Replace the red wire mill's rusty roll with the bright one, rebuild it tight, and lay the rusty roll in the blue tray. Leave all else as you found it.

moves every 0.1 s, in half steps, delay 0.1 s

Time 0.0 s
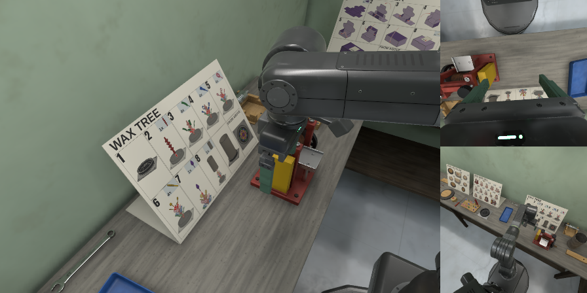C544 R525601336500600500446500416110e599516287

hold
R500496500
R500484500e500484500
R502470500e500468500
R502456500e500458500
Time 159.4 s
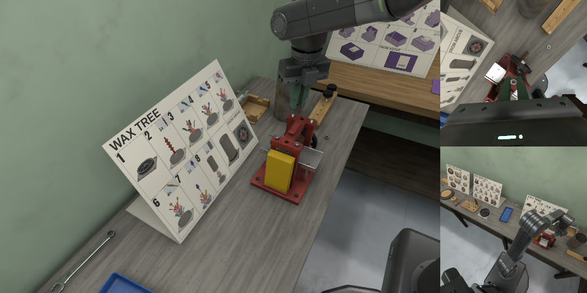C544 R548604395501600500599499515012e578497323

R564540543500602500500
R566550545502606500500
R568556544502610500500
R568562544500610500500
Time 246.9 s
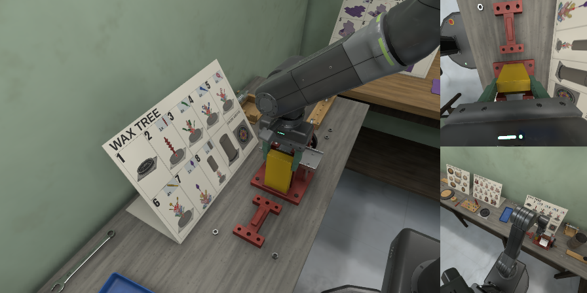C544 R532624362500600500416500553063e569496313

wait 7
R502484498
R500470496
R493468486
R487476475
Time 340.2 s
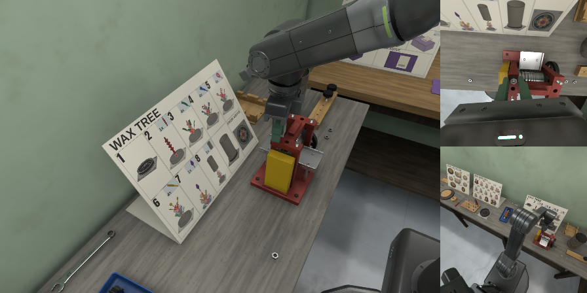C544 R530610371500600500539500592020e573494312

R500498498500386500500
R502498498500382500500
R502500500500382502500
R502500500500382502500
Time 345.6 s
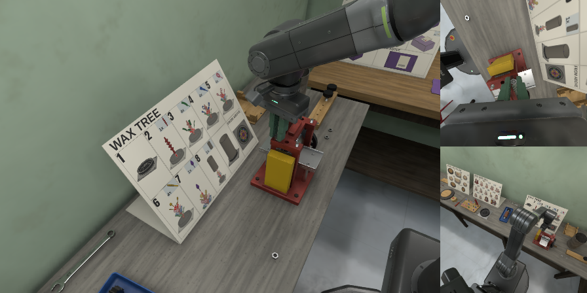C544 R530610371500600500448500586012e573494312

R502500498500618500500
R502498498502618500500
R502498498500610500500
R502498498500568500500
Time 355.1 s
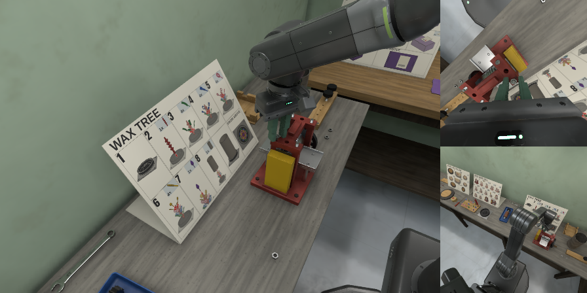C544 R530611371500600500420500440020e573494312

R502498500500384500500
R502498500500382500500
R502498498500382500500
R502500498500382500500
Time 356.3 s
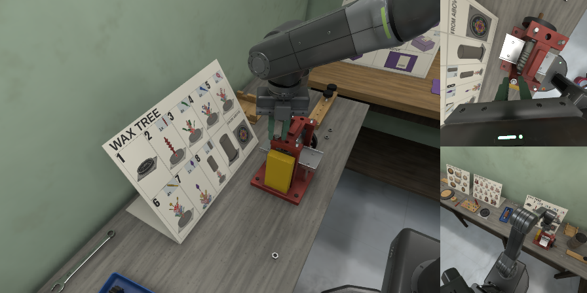C544 R530611371500600500600500506020e573495312

hold
R500500498500500500500
hold
R502500500500500500486
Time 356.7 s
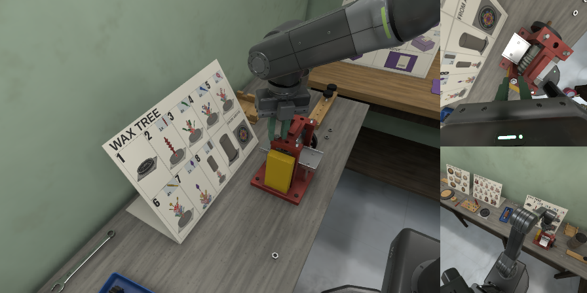C544 R530611371500600500599500511020e573495312

R502498500
hold
hold
R502498498500508500500
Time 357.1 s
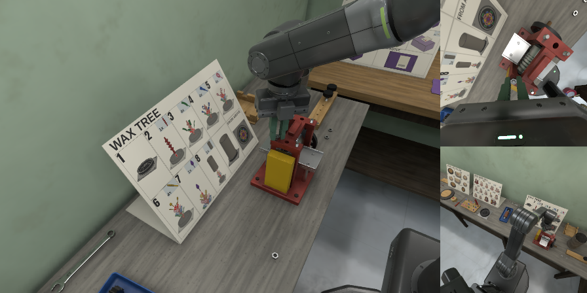C544 R530611371500600500599500510012e573495312

R502498498500548500500
R502498498500592500500
R502498498500614500500
R502498498500618500500
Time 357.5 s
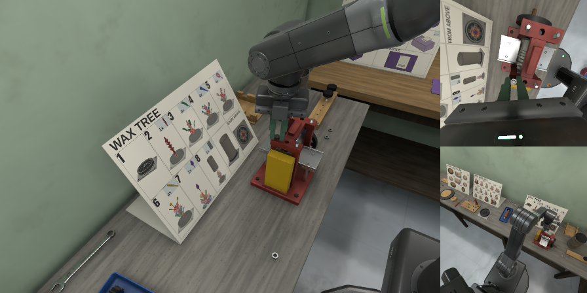C544 R530611371500600500590500456012e573495312

R500498498500618500500
R500498498500616500500
R500498498500616500500
R500498498500618500500
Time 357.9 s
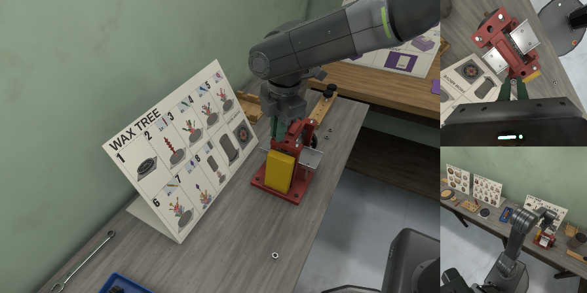C544 R530611371500600500524500403012e573495312

R500498498500618500500
R500498498500618500500
R500498498500618500500
R500498498500618500500
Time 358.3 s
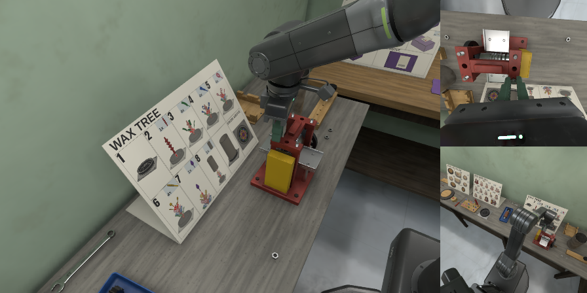C544 R530611371500600500441500420012e573495312

R500498498500618500500
R500498498500618500500
R500498498500616500500
R502498498500616500500
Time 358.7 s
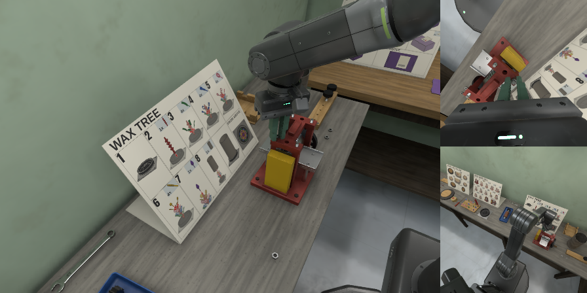C544 R530611371500600500400500493012e573495312

R502498498500618500500
R502498498502618500500
R502498498502618500500
R502498498500618500500
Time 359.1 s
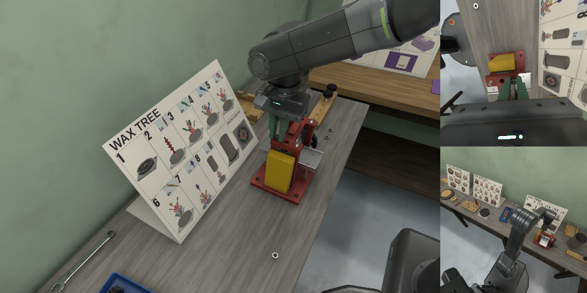C544 R530611371500600500431500572012e573495312

R502498498500618502500
R502498498500618500500
R502498498500618500500
R502498498500610500500
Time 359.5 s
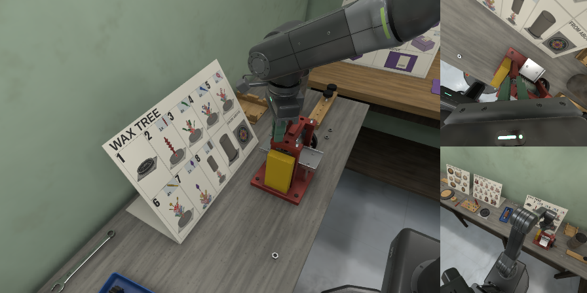C544 R530611371500600500500500600012e573495312

R502498498500568500500
R502498498500526500500
hold
hold
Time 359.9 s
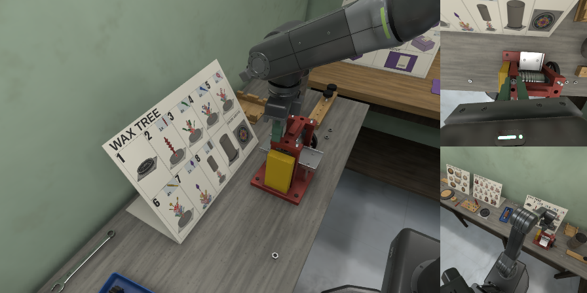C544 R530611371500600500541500591012e573495312

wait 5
R502498498500500500510
R502498498500500500508
hold
hold
R502498498
hold
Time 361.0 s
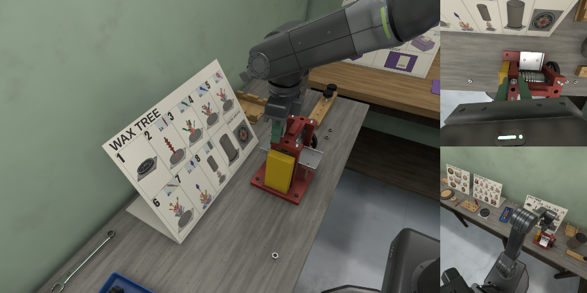C544 R530611371500600500541500591020e573495312

R502498498502474500500
R502498498502430500500
R502498498500398500500
R500498500500388500500
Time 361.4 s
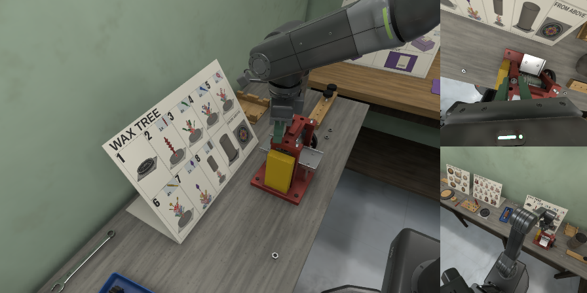C544 R531611371500600500498500600020e573494312

R500500500500388500500
R502500498500388500500
R502498498500386500500
R502498498500386500500
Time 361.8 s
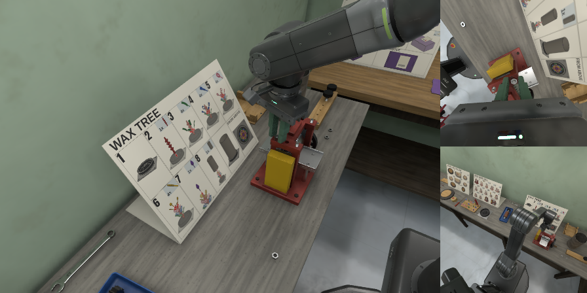C544 R531611371500600500432500573020e573494312

R500498498500388500500
R500500498500388500500
R500498500500388500500
R502498500500388500500
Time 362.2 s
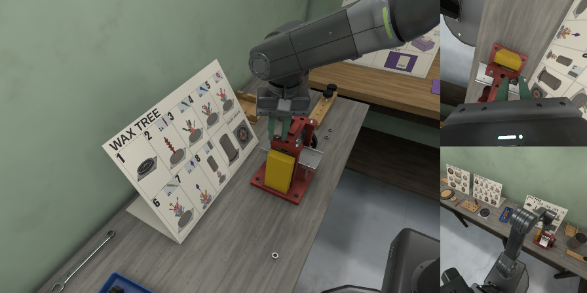C544 R530611371500600500401500488020e573494312

R502498498500386500500
R502500498500386500500
R502500498500388500500
R502500498500388500500
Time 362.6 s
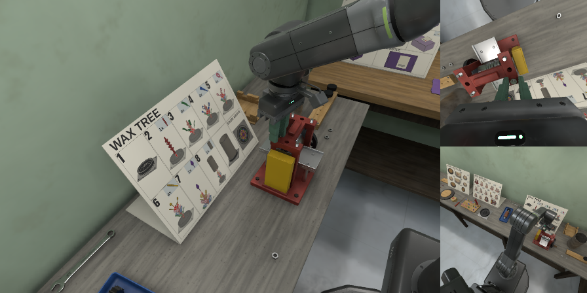C544 R531611371500600500442500418020e573494312

R502498498500386500500
R500498498500386500500
R500498500500388500500
R502500500502388500500
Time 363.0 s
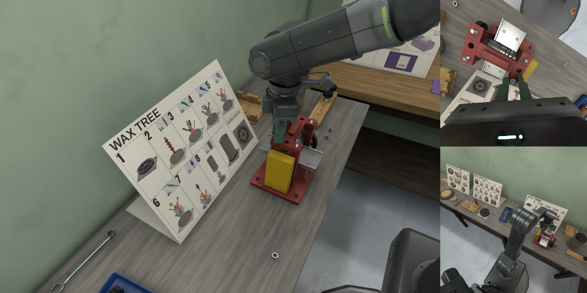C544 R530611371500600499522499403020e573495312

R502500498502412500500
R502498498500456500500
hold
hold
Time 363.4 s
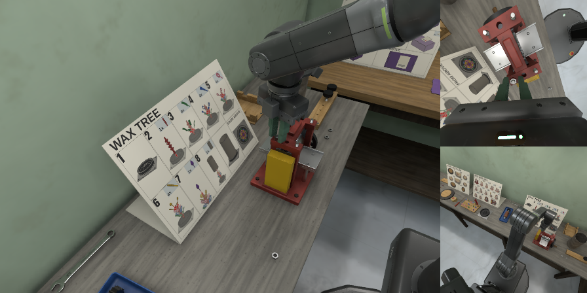C544 R531611371500600500559500419020e573494312

hold
R500498498500500500480
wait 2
R502500498
hold
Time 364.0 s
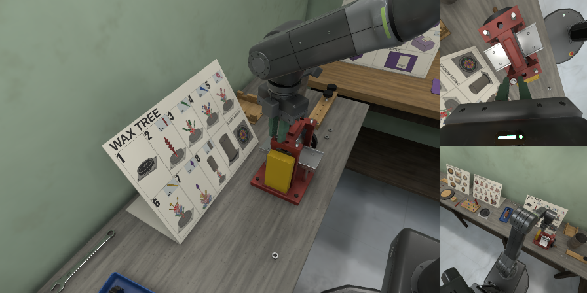C544 R530611371500600500559500419012e573495312

hold
R502500498500526500500
R502500498500574500500
R502500498500608500500
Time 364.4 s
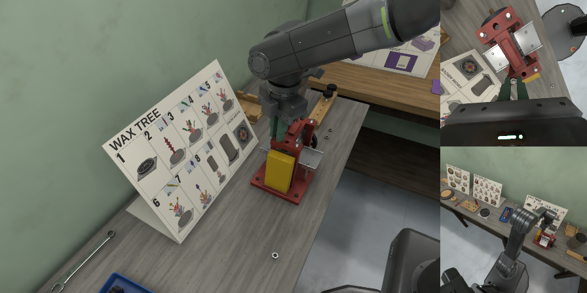C544 R530611371500600500537500407012e573494312

R502500498500616500500
R502500498500618500500
R502500498500618500500
R502500498500618500500
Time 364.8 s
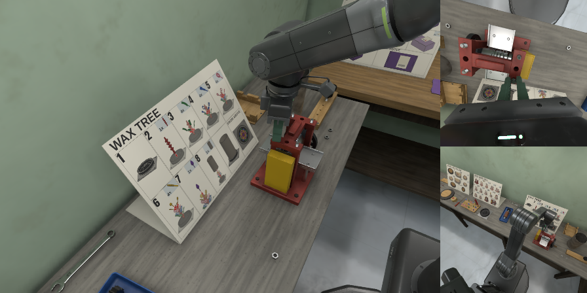C544 R530611371500600500453500412012e573494312

R502500498500618500500
R502500498500620500500
R502500498500620500500
R502500498500618500500
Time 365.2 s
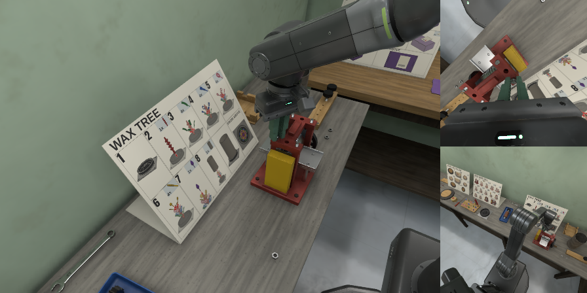C544 R530611371500600500402500480012e573494312

R502500498500618500500
R502500498500618500500
R502500498500618500500
R502500498500618500500
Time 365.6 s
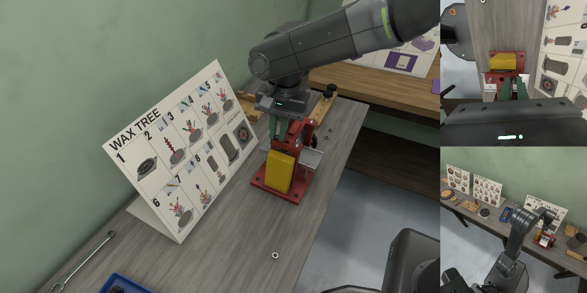C544 R530611371500600500422500563012e573494312

R502500498500620500500
R502500498500620500500
R502500498500618500500
R502500498500592500500
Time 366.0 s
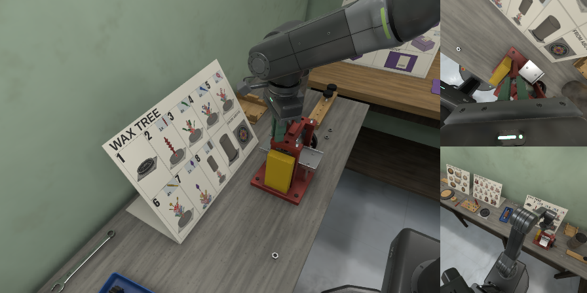C544 R530611371500600500499500600012e573495312

R502500498500546500500
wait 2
R502500498500500500510
R502500498500500500508
hold
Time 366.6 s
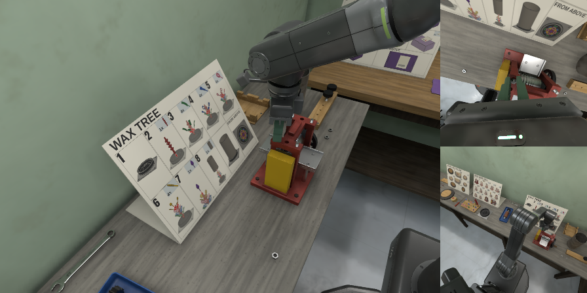C544 R530611371500600500519500598012e573495312

hold
hold
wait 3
R500482498
R500466496500496500500
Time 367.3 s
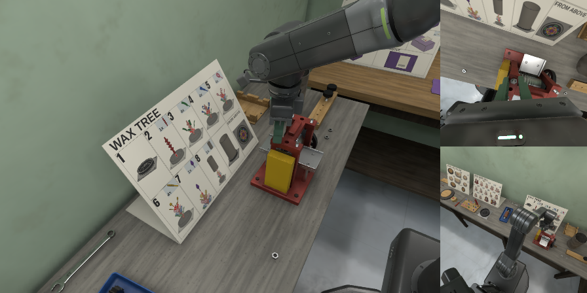C544 R531611371500600500519500598020e574494312

R501464484500482502500
R499472472500462502500
R496490454502436500500
R495512438502416500500
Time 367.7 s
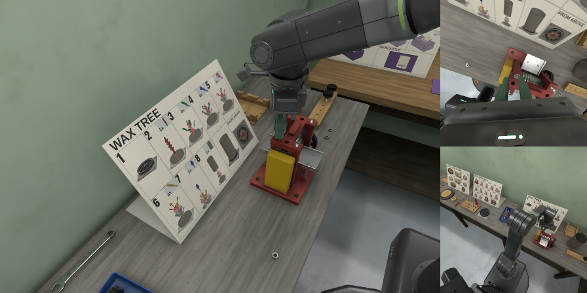C544 R530604367499600500499500600020e577492307

R494530428500404500500
R494540428498400500500
R494546428500398500500
R494552426500398500500
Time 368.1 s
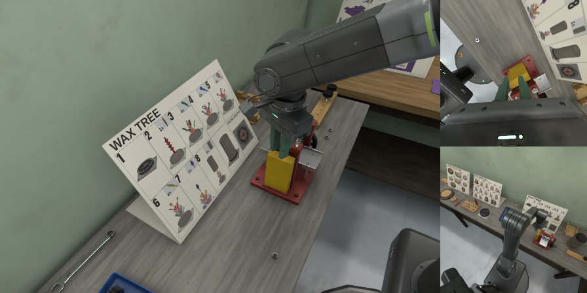C544 R529611352500600500433500575020e577491302

R494556426500398500500
R494558428498398500500
R494560428498398500500
R494564428500398500500
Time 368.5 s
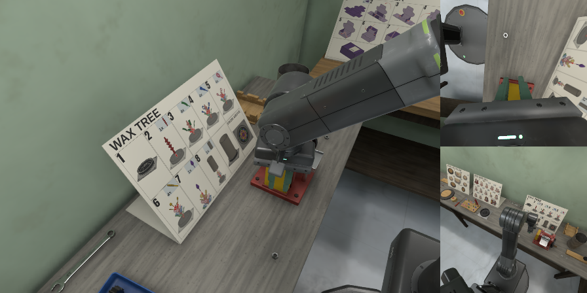C544 R527624336500600500400500508020e570493299

R494568428500398500500
R494570428498400500500
R495568436498410500500
R495562446498424500500
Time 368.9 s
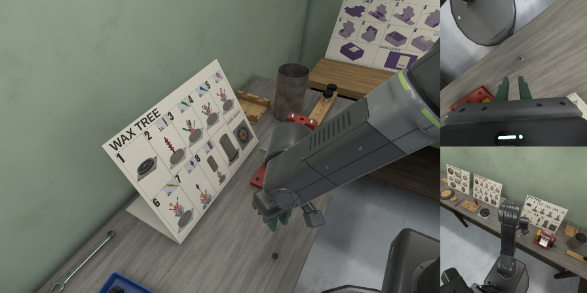C544 R526639321501600500422501438020e557498296

R498548464500448502500
R499532480500472502500
R502516492
R502504498498498500500
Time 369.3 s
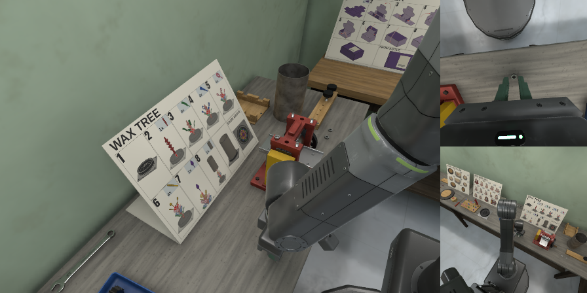C544 R525648314500600500446500416020e548502294

hold
R502498500500500500500
hold
hold
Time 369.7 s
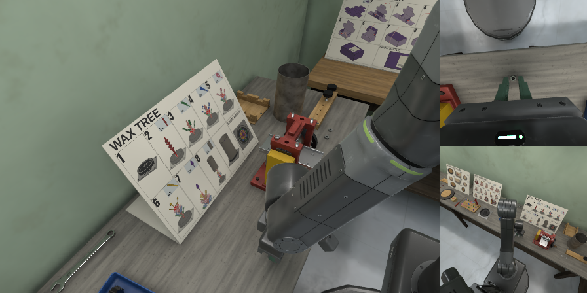C544 R525648314500600500447500415020e548502294

hold
hold
R500500502
hold
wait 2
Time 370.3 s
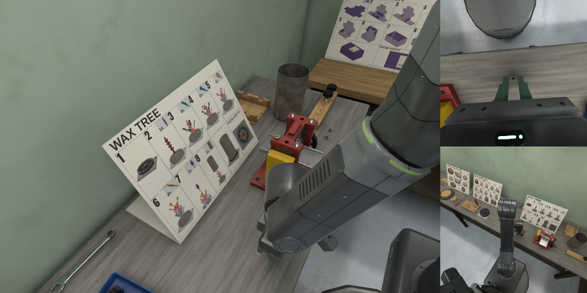C544 R525648315500600500447500415020e548503294

R502508500
R502518502
R502520502
R500516500
hold
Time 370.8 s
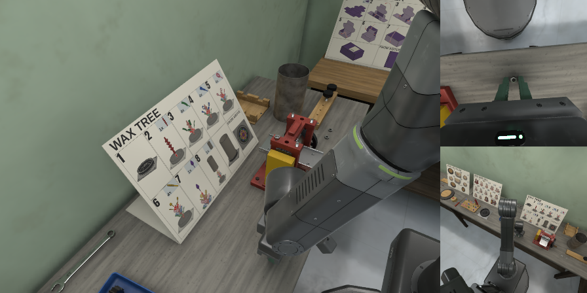C544 R525651315500600500447500415020e545505295

R502502500
hold
R502500500500500500487
hold
